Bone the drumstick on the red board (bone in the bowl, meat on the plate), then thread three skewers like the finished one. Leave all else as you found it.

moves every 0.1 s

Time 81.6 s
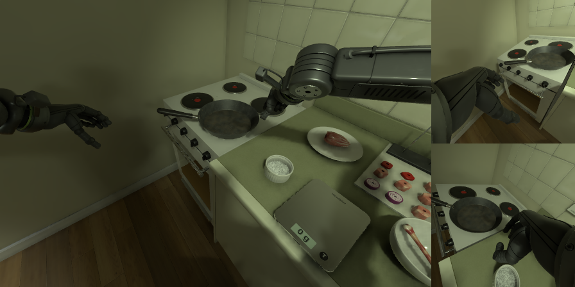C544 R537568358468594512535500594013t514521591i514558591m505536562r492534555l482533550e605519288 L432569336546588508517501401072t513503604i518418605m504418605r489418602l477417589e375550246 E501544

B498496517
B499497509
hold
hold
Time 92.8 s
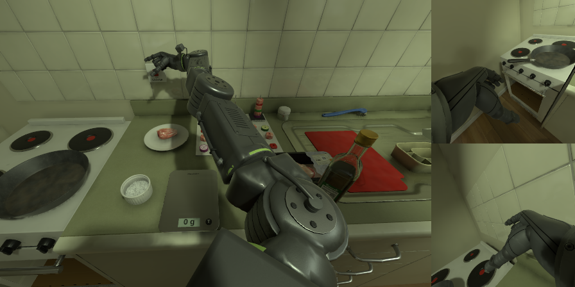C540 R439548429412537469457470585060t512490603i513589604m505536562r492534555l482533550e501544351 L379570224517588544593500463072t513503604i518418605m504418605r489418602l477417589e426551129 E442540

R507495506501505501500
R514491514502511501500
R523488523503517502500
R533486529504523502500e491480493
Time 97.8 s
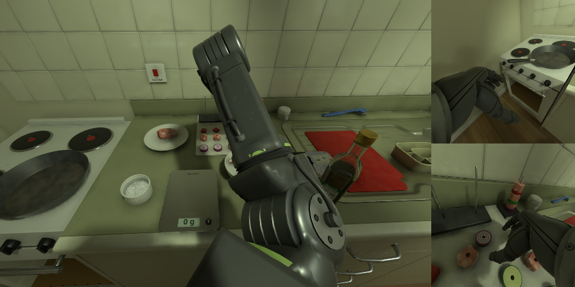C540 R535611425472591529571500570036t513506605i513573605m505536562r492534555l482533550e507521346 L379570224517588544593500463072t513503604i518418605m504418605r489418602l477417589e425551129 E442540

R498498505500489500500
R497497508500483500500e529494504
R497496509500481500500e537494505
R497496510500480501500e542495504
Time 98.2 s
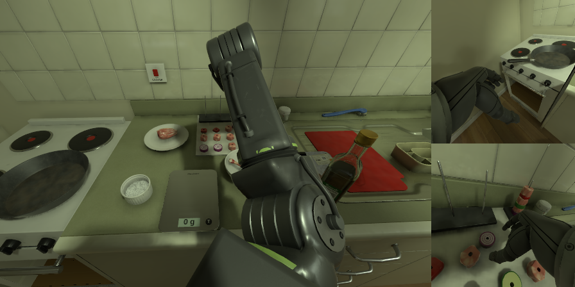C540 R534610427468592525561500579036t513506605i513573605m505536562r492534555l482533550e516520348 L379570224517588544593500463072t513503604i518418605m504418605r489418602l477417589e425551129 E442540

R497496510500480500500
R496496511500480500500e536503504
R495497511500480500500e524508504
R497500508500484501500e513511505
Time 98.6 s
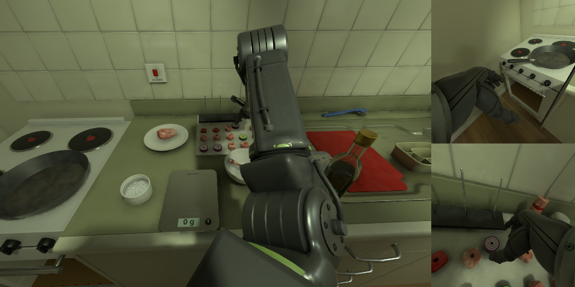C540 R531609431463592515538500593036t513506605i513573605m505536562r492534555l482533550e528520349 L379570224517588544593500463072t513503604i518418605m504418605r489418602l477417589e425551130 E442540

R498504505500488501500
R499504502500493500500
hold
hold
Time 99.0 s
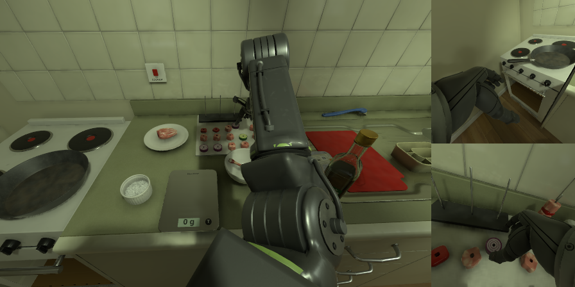C540 R531610433461592510527501596036t513506605i513573605m505536562r492534555l482533550e529523350 L379570224517588544593500463072t513503604i518418605m504418605r489418602l477417589e425551129 E442540

hold
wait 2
R498507500t500503500i500495500
R496514500
R495518500
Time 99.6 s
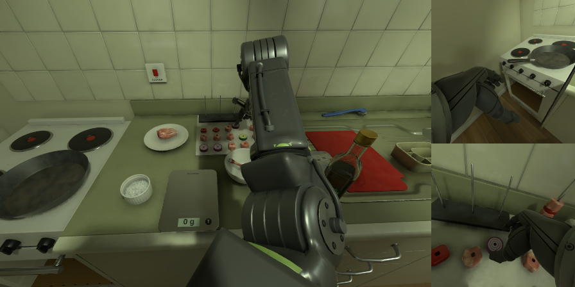C540 R530612433461592510527501596032t513508605i513569605m505536562r492534555l482533550e529525351 L379570224517588544593500463072t513503604i518418605m504418605r489418602l477417589e425551130 E442540

R496516500t500503500i500495500
R499512499i500495500
R499506499t500503500i500495500
R500502499t500503500i500495500
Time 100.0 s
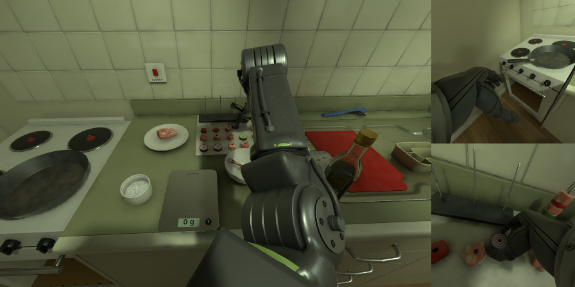C540 R529617433461592510527501596027t513511605i513564605m505536562r492534555l482533550e530528352 L379570224517588544593500463072t513503604i518418605m504418605r489418602l477417589e425551129 E442540

Rt500504500i500495500
Rt500504500i500495500
Rt500500499i500499500
Rt500505499i500495499
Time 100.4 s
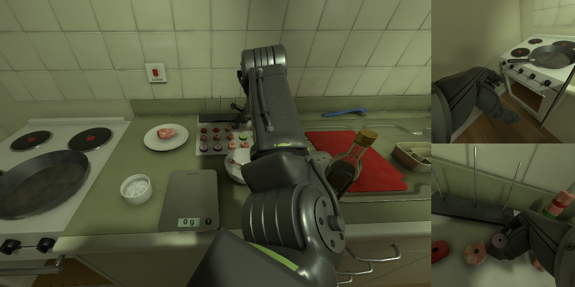C540 R529617433461592510527501596023t513513605i513561606m505536562r492534555l482533550e530528352 L379570224517588544593500463072t513503604i518418605m504418605r489418602l477417589e425551129 E442540

R501497499t500510499i501490498m500500498r500500498l500500498
R500484500t501513498i502488497m500500497e500490496
R497469501500501501500r500500497l501500498
R489455504500505500500t501513498i501487497m500500497l501501498
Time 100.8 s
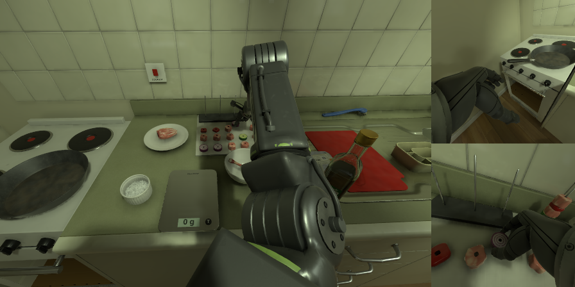C540 R528613433461591511528501596020t513515604i514559605m505537559r492534553l482533548e529525351 L379570224517588544593500463072t513503604i518418605m504418605r489418602l477417589e425551129 E442540

R480450507500510500500r500500498
R472451511500516500500m500500497r500500498l500500498
R467456514500519500500r500500498l500500498
R464460516501521500500
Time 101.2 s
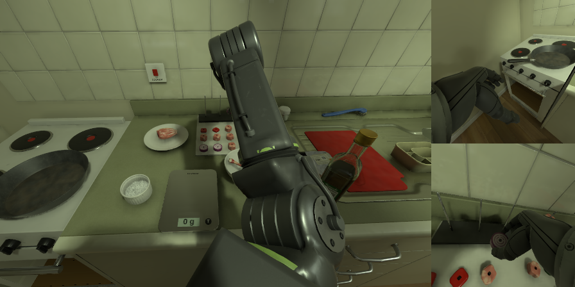C540 R521596438463592516542501591020t512515604i512558605m505537556r492534551l482534545e511520347 L379570224517588544593500463072t513503604i518418605m504418605r489418602l477417589e425551130 E442540

R463462517501522500500m500500498r500500498l500500498
R462463517500522500500
R460465517500521500500
R455475520501517501500m500501498r500501499l500501499
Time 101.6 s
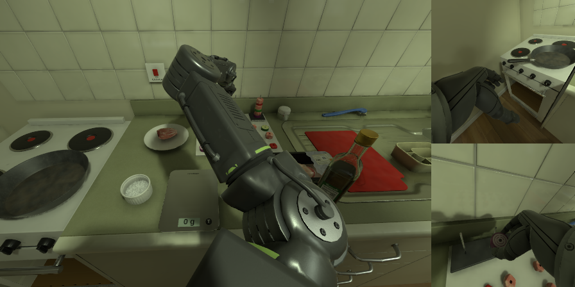C540 R508583444469592525564501577020t512515604i512558605m505537554r492534549l482534544e490531343 L379570224517588544593500463072t513503604i518418605m504418605r489418602l477417589e425551129 E442540

R453487522501512501500
R460500519
R472507513r499501499
R486506507
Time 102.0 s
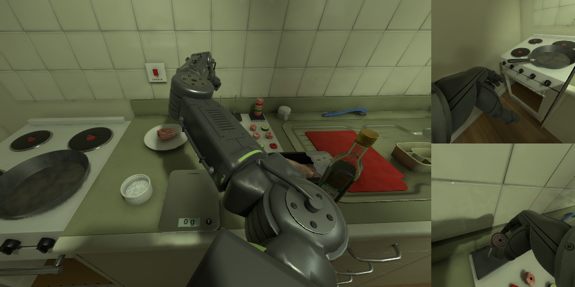C540 R493581451472592528571500570020t512515604i512558605m505538553r492535548l482535543e490542345 L379570224517588544593500463072t513503604i518418605m504418605r489418602l477417589e426551129 E442540

hold
hold
hold
R501500499
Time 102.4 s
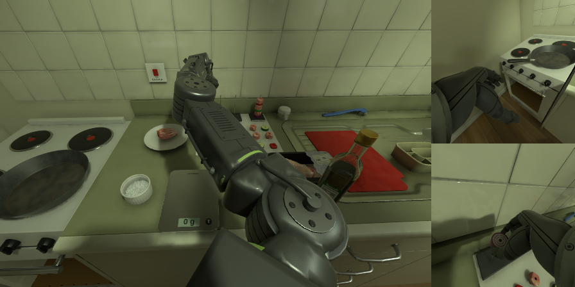C540 R492582452471591529571500570020t512515604i512558605m505538553r491535547l482535543e491544346 L379570224517588544593500463072t513503604i518418605m504418605r489418602l477417589e425551129 E442540

R501500499
R501500498
R501501497e498497498
R501504496
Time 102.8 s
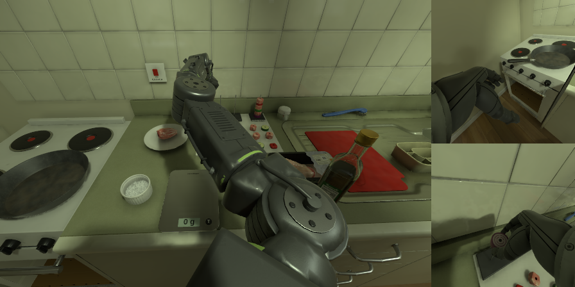C540 R492582451471591529571501570020t512515604i512558605m505538553r491535547l482535543e491543346 L379570224517588544593500463072t513503604i518418605m504418605r489418602l477417589e425551129 E442540

R501509497
R500518498
R501528499
R501539499
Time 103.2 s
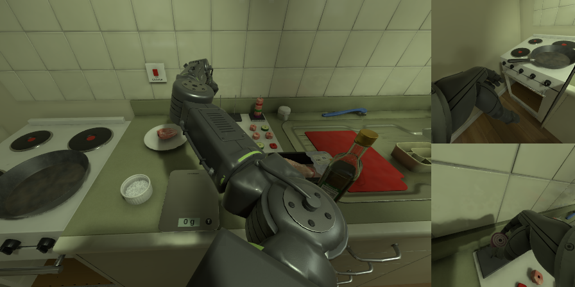C540 R491588451471591529571501570020t512515604i512558605m505538553r491535547l482535543e490546346 L379570224517588544593500463072t513503604i518418605m504418605r489418602l477417589e425551129 E442540

R502546499
R501550499500501500500
R501550499e507529503
R501544498
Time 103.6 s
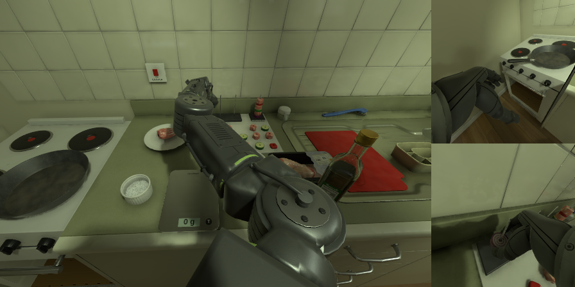C540 R491605451472591529572500570020t512515604i512558605m505538553r491535547l482535543e490556346 L379570224517588544593500463072t513503604i518418605m504418605r489418602l477417589e426551129 E442540

R501534498
R501520498
hold
R501501499
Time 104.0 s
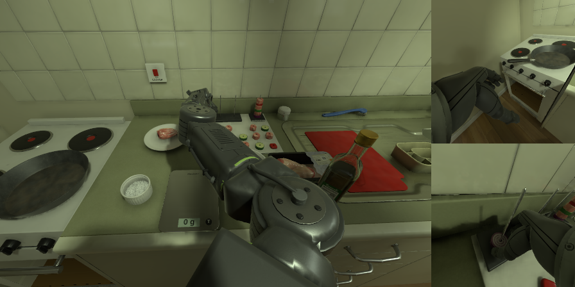C540 R491614451471591529572500569020t512515604i512559605m505538553r491535547l482535543e492561347 L379570224517588544593500463072t513503604i518418605m504418605r489418602l477417589e426551129 E442540

hold
hold
R501500499t501509499i501491498
Rt500503500i500497500
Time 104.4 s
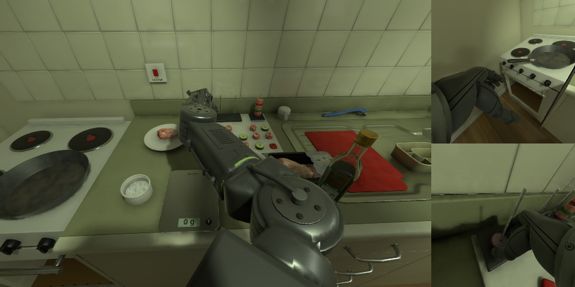C540 R491615451471591529572500570020t512515604i512559605m505538553r491535547l482535543e492561347 L379570224517588544593500463072t513503604i518418605m504418605r489418602l477417589e425551129 E442540

Rt500499500i500501500
R502498497t500499500i500501500
R509495490t500498500i500502500
R516491480t500498500i500502500
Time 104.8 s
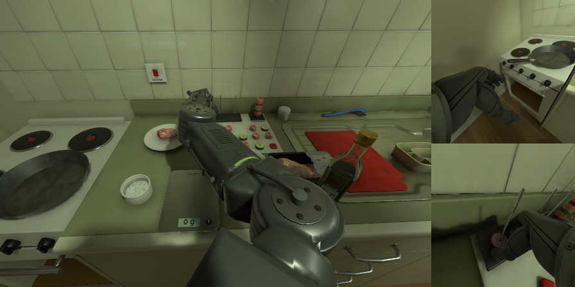C540 R492614450471591529572501570024t512513605i512561605m505538553r491535547l482535543e491560346 L379570224517588544593500463072t513503604i518418605m504418605r489418602l477417589e425551129 E442540

R519486465t500495500i500507500m500500501r500500501l500499501
R519482454t500493500i500510500m500499505r500500503l500499503e467447475
R527483451t500496500m500500505r500499503
R540487455m500500505r500499506l501499505
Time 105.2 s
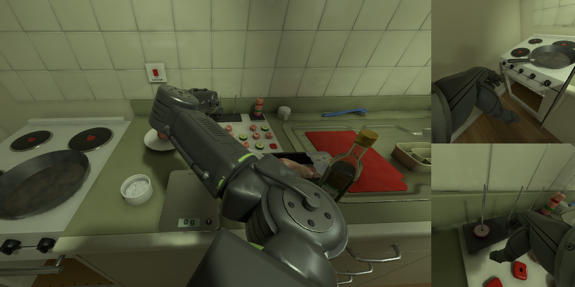C540 R498610439471591530572500570032t512508605i512569606m505537556r491535549l482534545e480543339 L379570224517588544593500463072t513503604i518418605m504418605r489418602l477417589e426551129 E442540

R551493463m500500505r500499504e528438502
R555498469r500500504e532454506
R548504475m500500503e518481505
R536507481l500500501e501503502
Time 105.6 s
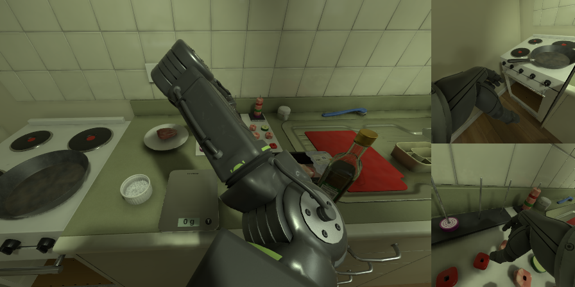C540 R516607426471591529572501569034t512507605i512571605m505537561r491534555l482533549e488526340 L379570224517588544593500463072t513503604i518418605m504418605r489418602l477417589e425551129 E442540

R521506489m500500501e497508502
R509503495e499504501
Re500501501
hold
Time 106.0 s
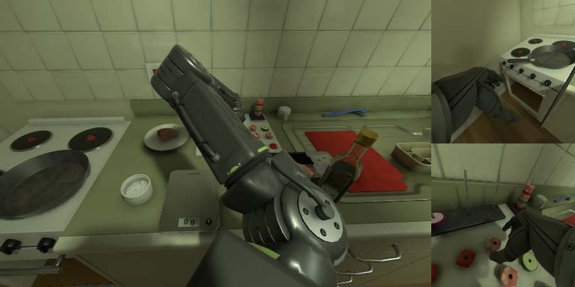C540 R521609424471591529572500570034t512507605i512571605m505537562r491534555l482533550e488528340 L379570224517588544593500463072t513503604i518418605m504418605r489418602l477417589e426551129 E442540

hold
R499508501t500502500i500498500
R498515503t500504500i500496500
R497519503t500504500
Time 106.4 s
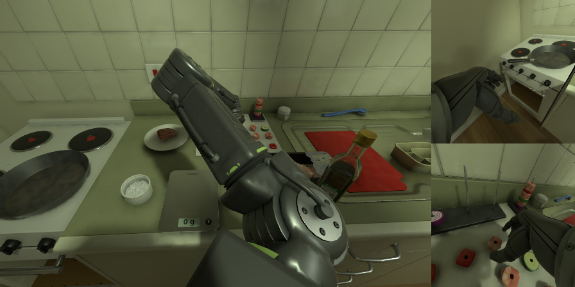C540 R521612424471591529572501570032t512508605i512569605m505537562r491534555l482533550e487531341 L379570224517588544593500463072t513503604i518418605m504418605r489418602l477417589e425551130 E442540

R498518503t500504500i500496500
R499513501t500504500i500495500
R500507500t500504500i500495500
Rt500504500i500494500
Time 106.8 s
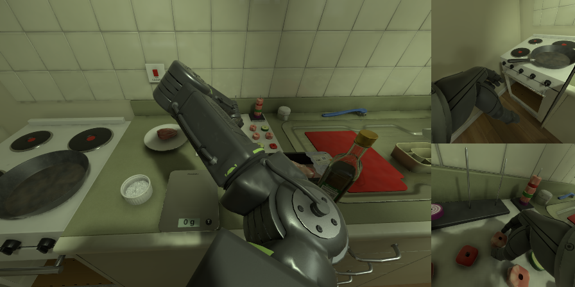C540 R520617425471591529572501569024t512513605i512564606m505537562r491534555l482533550e486536342 L379570224517588544593500463072t513503604i518418605m504418605r489418602l477417589e425551129 E442540

Rt500504500i500494500
Rt500504500i500494500
R501500500t500504500i500494500
Rt500503499i501496499
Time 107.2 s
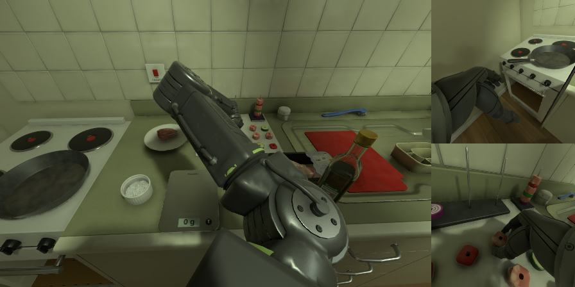C540 R520617425471591529572501570019t513516605i512559606m505537562r491534555l482533550e486536342 L379570224517588544593500463072t513503604i518418605m504418605r489418602l477417589e425551129 E442540

Rt500507499i501492498m500500499r500500499l500500499
Rt501512498i502489497m500500497r500500497l500500498
R501497499t501513497i502488497l501500498
R500483500t501514497i502488497m500500497l501500498
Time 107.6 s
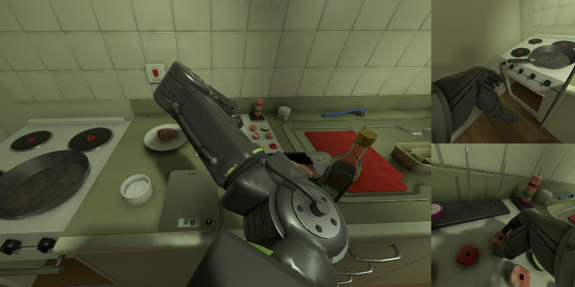C540 R520617425471591529572501570017t513517605i513557605m505537560r491534553l482533548e486536342 L379570224517588544593500463072t513503604i518418605m504418605r489418602l477417589e425551129 E442540

R497466503m500500497r500500498l501501498
R490452509i501487497r500500498e513461493
R483445516m500500497r500500498l500500498e498478489
R476445524
